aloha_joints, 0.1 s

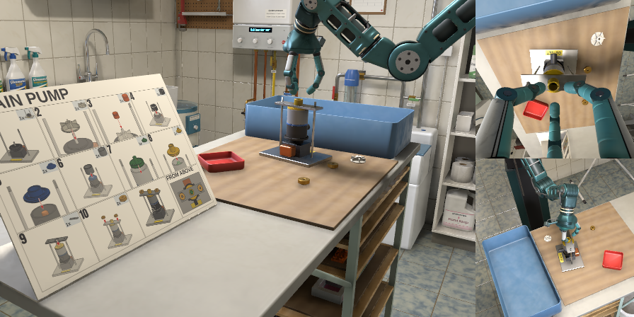R joints -26 36 94 -32 -102 -141, 549 167 204, 0 0 -100, -89 46 0, 36, tips 0 -26 152, 23 13 153, -23 13 153. Torso joints 812. Base. Camera -196 1160 371, 67 -68 -29, -71 -70 2
[-0.457, 0.632, 1.645, -0.552, -1.780, -2.464, 0.25, 0.000, -0.026, 0.152, 0.023, 0.013, 0.153, -0.023, 0.013, 0.153, 0.812, 0.000, 0.000, 0.000]

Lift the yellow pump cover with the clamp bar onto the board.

[-0.452, 0.631, 1.639, -0.552, -1.768, -2.464, 0.25, 0.000, -0.026, 0.152, 0.023, 0.013, 0.153, -0.023, 0.013, 0.152, 0.812, 0.000, 0.000, 0.000]
